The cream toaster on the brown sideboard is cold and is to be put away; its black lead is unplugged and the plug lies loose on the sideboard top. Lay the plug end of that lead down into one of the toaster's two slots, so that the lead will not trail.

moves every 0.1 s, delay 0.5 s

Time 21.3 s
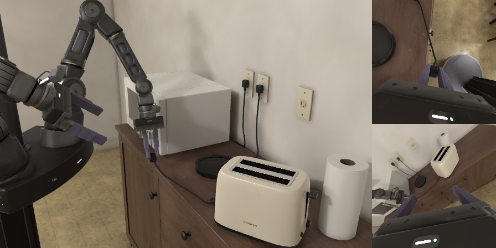C521 R442584473568560541525533409110e319521474 L464654570512594468406500465025e409523609

L511460485496496499500e478489472
L513461483496495499500
L515462480497494499500
L517464478497494498500
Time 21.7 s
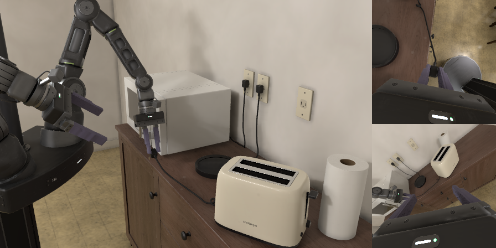C521 R442584473568560541525533409110e319521474 L466647568514594468407501462025e404519604

L518467477497495498500
L518470478497495498500
L517472480497495499500
L513477484498496499500
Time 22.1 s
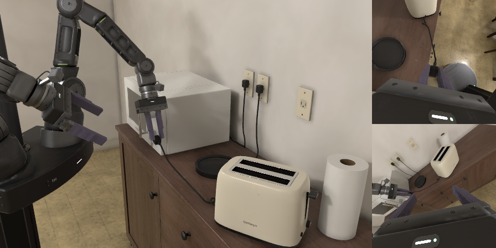C521 R442584473568560541525533409110e319521474 L471630562518592465410500455025e394514592

L509484489498497499500
L505491494
hold
hold
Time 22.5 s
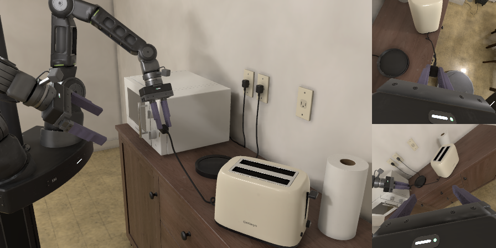C521 R442584473569560541525533409110e319521474 L479616552523590463415501448025e390513587

hold
hold
L499496501
L498494501500499499500
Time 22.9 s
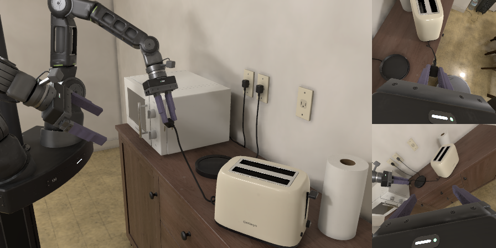C521 R442584473569560541525533409110e319521474 L483609546526589462417500444025e390513587

L498493501
L498493502
L498494502
L497494501
L498493501499499500500
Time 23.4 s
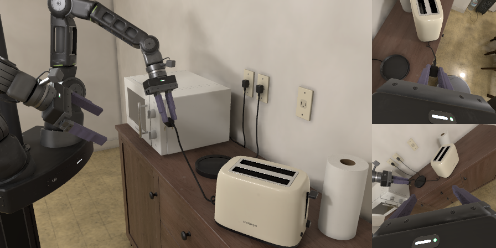C521 R442584473569560541525533409110e319521474 L483608546526589462417500444025e390513586

L498493502
L498493502
L497493502
L497493502
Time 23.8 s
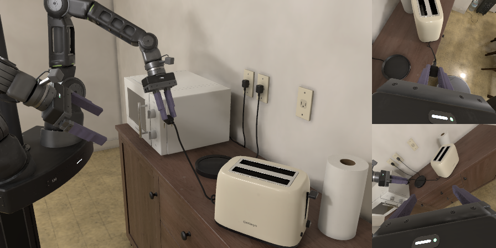C521 R442584473568560541525533409110e319521474 L483606547527589462418501443025e388512585

L498493501500499500500
L499499501500500500500
hold
L499500501
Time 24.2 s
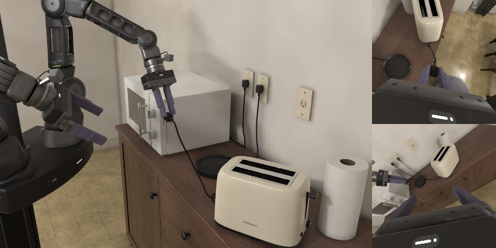C521 R442584473568560541525533409110e319521474 L482603547527588462418500442025e386512583

hold
hold
hold
L499498501500501499500
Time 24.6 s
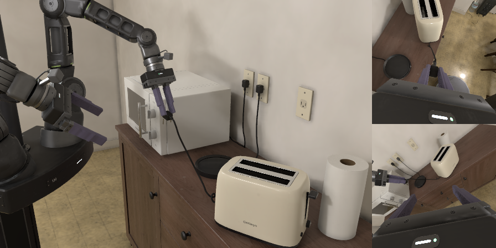C521 R442584473569560541525533409110e319521474 L482603547527589462418500442025e385512582

L499499500505516493500
L499500500511536484500
L500500500513546480500
L499500500514547480500
L499498500515547480500
L498497501515548479500
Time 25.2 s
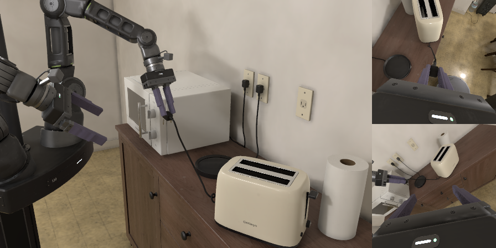C521 R442584473569560541525533409110e319521474 L482603547527589462416503446025e385512583

L498496501514548480500
L498496502514548480500
L498496502515548480500
L497496502515548480500
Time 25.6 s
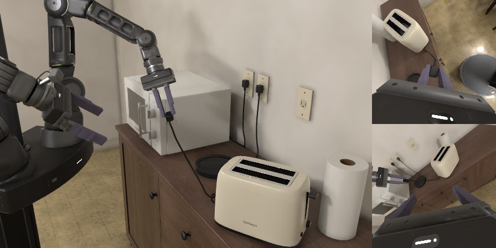C521 R442584473568560541525533409110e319521474 L482604547528588462407535514025e386513589

L497495502515548480500
L499499500498492504500
hold
hold
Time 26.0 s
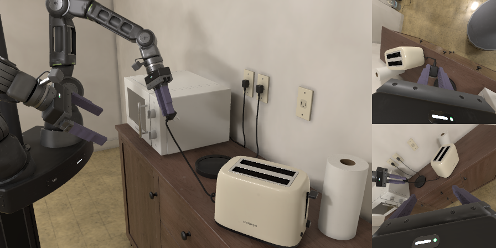C521 R442584473568560541525533409110e319521474 L482603548528588462457547577025e386514593

hold
hold
hold
L498499501500502499500
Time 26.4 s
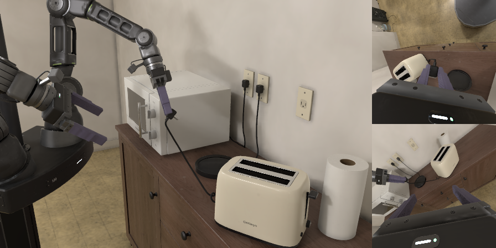C521 R442584473569560541525533409110e319521474 L482603547528588463480543588025e386514595

L498500500506519492500
L499501499512538485500
L500501499514545482500
L499501500515546481500
L499500501515547480500
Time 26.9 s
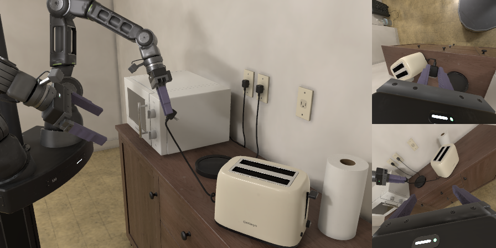C521 R442584473568560541525533409110e319521474 L482603547528588463479544588025e386514595

L499499501515547480500
L499498501515547480500
L498498501515547480500
L498497501515547480500
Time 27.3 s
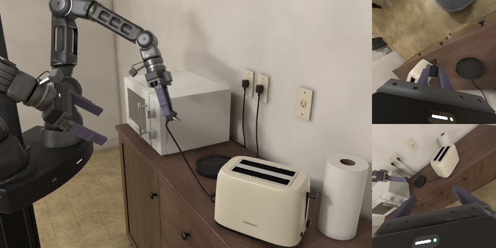C521 R442584473568560541525533409110e319521474 L483604547528588462539525589025e388514596

L498496502515547480500
L498496502515546480500
L498496502515546480500
L498495502515547480500
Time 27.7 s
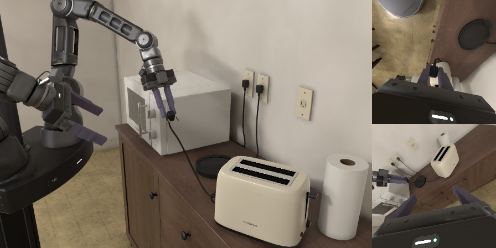C521 R442584473569560541525533409110e319521474 L482604547528588462591488540025e388515599

L498495502514544481500
L498496502509527488500
hold
hold
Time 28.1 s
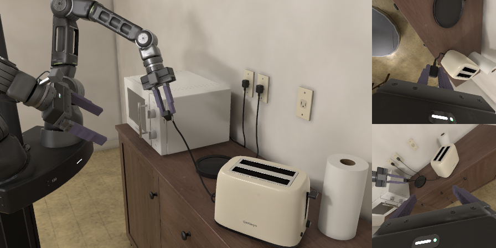C521 R442584473569560541525533409110e319521474 L482603547528588462585459467025e388516600

hold
L507500496501502497500
L516502491503504494500
L524504485504506491500
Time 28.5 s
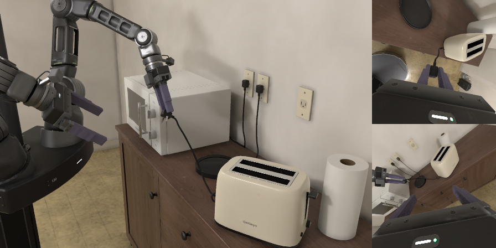C521 R442584473569560541525533409110e319521474 L482601548528588462546453425025e387516602

L531505481505508488500
L535506479506509486500
L537507478506509485500
L537506477506509485500
